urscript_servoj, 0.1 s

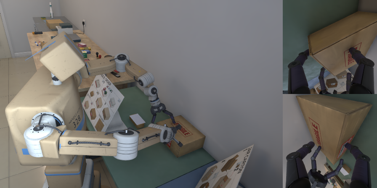R joints 92 9 -112 62 -18 8 -60, 599 28 910, 43 66 -61, -63 -26 -73, 85, tips 0 -51 146, 0 50 147. L joints 103 19 -113 76 -48 3 -23, 568 134 893, 39 -26 -88, 92 15 36, 105, tips 0 62 146, 0 -59 146. Torso joints 454. Base. Camera 302 -856 1684, 10 86 -50, 100 -8 5
servoj([1.6074, 0.1562, -1.9561, 1.0848, -0.3055, 0.1339, -1.0549]) # right
rq_move(84) # right
set_thumb([0.000, -0.051, 0.146]) # right
set_index([0.000, 0.050, 0.147]) # right
servoj([1.7971, 0.3311, -1.9753, 1.3310, -0.8331, 0.0444, -0.4045]) # left
rq_move(43) # left
set_thumb([0.000, 0.062, 0.146]) # left
set_index([0.000, -0.059, 0.146]) # left
set_torso([0.454])
set_base([0.000, 0.000, 0.0000])

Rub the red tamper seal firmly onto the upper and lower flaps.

servoj([1.6111, 0.1721, -1.9609, 1.0761, -0.2835, 0.1289, -1.0818]) # right
rq_move(114) # right
set_index([0.000, 0.021, 0.145]) # right
servoj([1.7776, 0.3065, -1.9856, 1.2739, -0.8492, 0.1100, -0.4200]) # left
rq_move(74) # left
set_thumb([0.000, 0.036, 0.148]) # left
set_index([0.000, -0.060, 0.146]) # left
set_base([0.000, 0.000, 0.0002])
